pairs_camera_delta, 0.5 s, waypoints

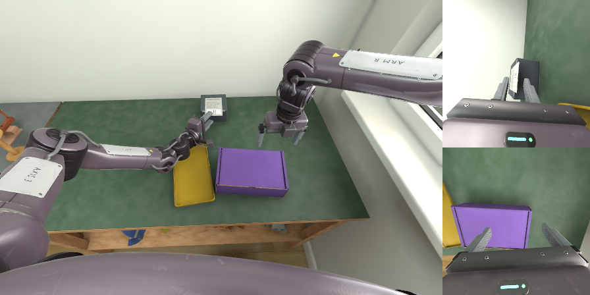R 186 -19 639, 0 58 82, 100 -6 4, 110. L -49 -124 810, 46 -62 63, 1 72 69, 32. Base. Head 6 54. Camera 670, 0 -58 -81

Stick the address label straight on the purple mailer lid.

R: position x=+1 y=+0 z=+1 | L: position x=+12 y=-16 z=+14 rotation rx=+0.2 ry=+0.0 rz=+0.0 | base forward=+0 left=+0 turn_left=+0.0
